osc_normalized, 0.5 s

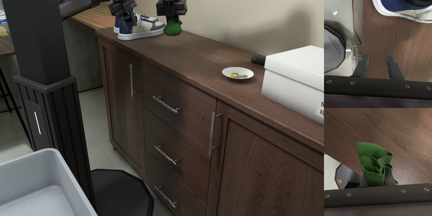R 409 -141 973, 21 0 -98, 33 -94 7, 18. L 434 113 958, 32 -12 -94, 88 -34 34, 40. Base. Camera -580 -764 1256, 72 50 -48, 57 -82 0

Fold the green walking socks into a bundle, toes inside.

[-0.001, 0.000, 0.000, 0.000, 0.000, 0.000, 0.83, -0.003, 0.001, 0.001, 0.000, 0.000, 0.000, 0.28, -0.086, 0.001, -0.033]
